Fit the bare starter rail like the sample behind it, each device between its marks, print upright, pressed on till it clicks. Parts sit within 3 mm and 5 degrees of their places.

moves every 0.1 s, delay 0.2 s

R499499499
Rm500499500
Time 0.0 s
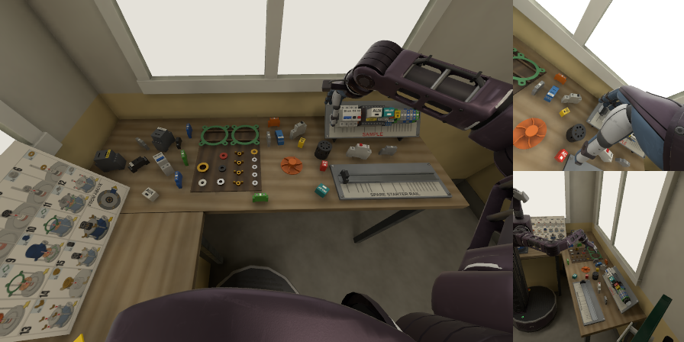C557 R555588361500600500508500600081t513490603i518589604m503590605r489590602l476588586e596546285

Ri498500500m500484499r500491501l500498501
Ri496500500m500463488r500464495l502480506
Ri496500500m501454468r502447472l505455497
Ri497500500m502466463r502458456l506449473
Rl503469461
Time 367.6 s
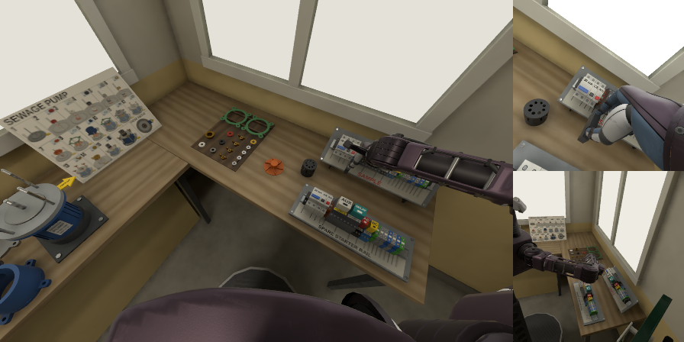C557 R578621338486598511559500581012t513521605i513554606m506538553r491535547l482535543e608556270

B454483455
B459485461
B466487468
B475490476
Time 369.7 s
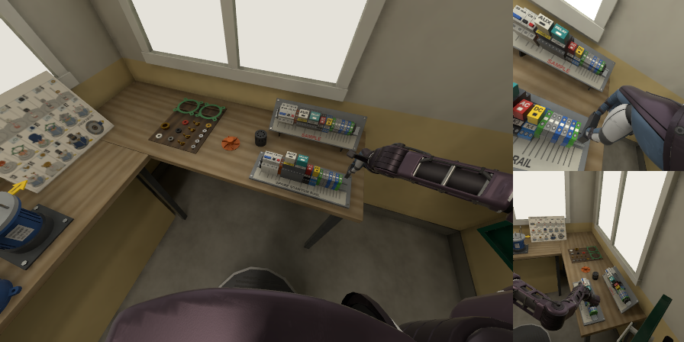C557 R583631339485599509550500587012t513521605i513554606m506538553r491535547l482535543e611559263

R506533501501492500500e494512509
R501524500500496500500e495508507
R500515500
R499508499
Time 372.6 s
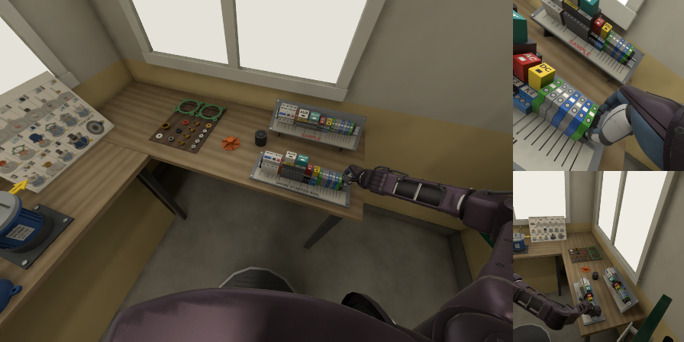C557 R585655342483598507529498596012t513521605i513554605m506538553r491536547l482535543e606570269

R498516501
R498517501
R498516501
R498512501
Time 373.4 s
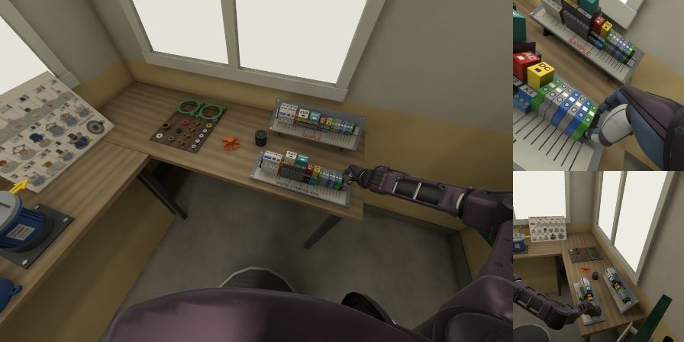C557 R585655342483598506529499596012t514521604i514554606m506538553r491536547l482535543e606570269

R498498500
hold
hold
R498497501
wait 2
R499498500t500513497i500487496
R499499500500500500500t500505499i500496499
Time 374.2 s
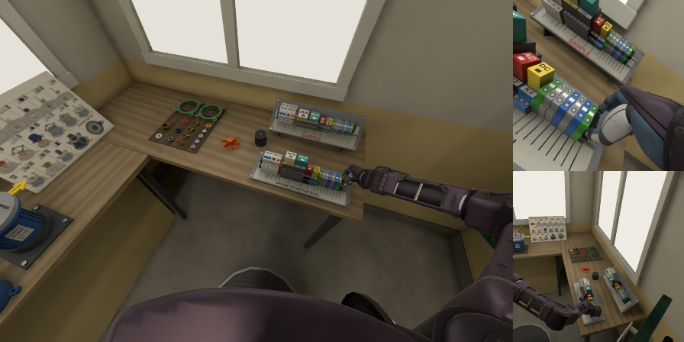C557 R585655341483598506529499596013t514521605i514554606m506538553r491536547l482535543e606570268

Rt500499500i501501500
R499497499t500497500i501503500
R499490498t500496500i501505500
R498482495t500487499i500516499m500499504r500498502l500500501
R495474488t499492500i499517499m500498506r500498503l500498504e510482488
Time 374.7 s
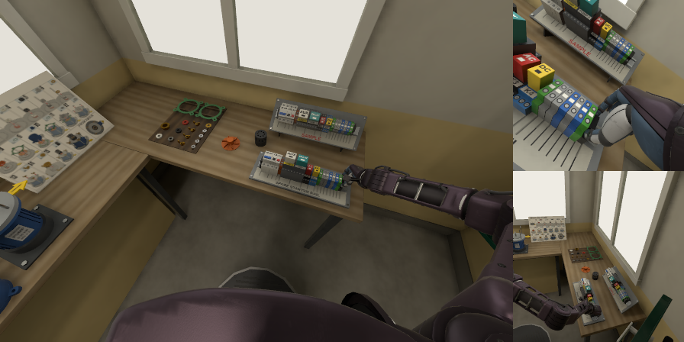C557 R585654341483598506529499596017t513518605i514556606m506538553r491536547l482535543e606570268

R492468481m500499507r500498506l500499503
R491464475i499501500m499500505
R490463472t500501500i499496500m499501503l501499502
R490465474m500501502r500500502l501499503
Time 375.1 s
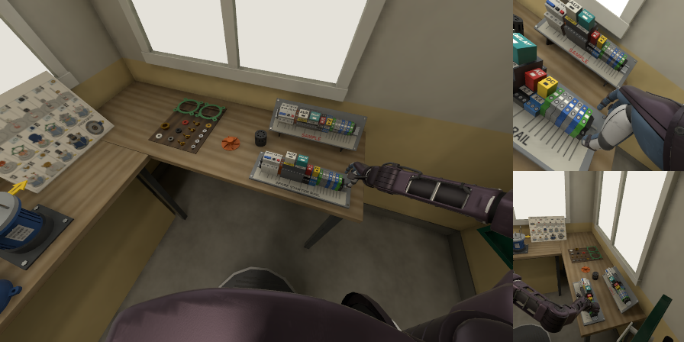C557 R583644336483598506529499596033t513509605i513573605m506536559r492534552l482534546e610564263

R492470479r500500502
R494478485m500500501
R495486490l500500501
R496492494
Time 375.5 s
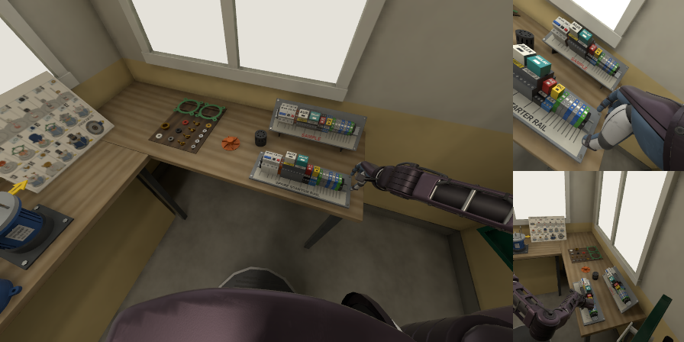C557 R580630327483598506529499596030t513510605i513569605m505537562r492533555l482533549e615558252

hold
hold
hold
hold
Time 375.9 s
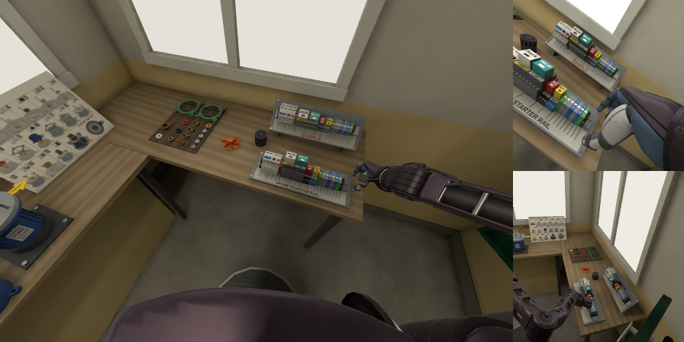C557 R579628325483598506529499596030t513510605i513569605m505537562r492534555l482533550e615557249

hold
R499500500
hold
hold
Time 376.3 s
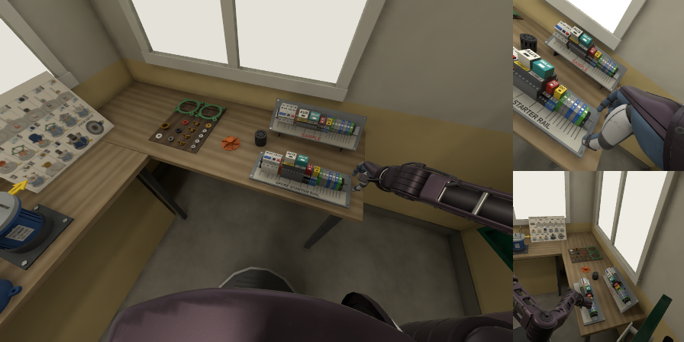C557 R579628325483598506529499596030t513510605i513569605m505537562r492534555l482533550e615557249

hold
hold
hold
hold
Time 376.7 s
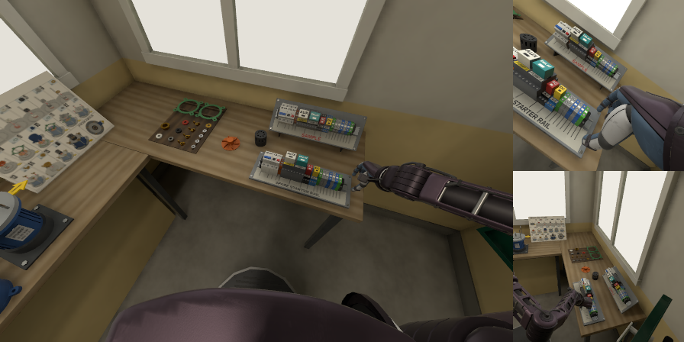C557 R579628325483598506529499596030t513510605i513569605m505537562r492534555l482533550e615557249

done
